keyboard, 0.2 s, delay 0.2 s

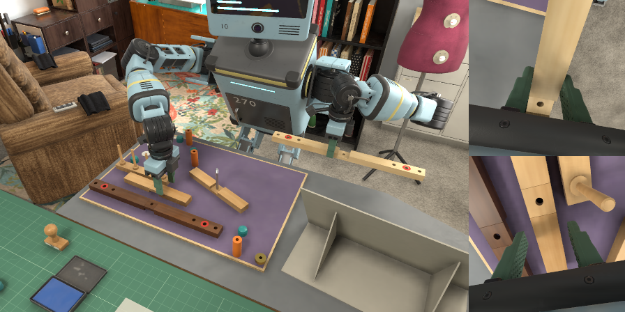R -204 746 793, -1 100 0, 45 1 89, 51. L 312 664 871, 0 100 0, 41 0 91, 33. Base. Camera 798, 1 62 78, 100 -1 0

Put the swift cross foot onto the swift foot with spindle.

R> f4 L> x10
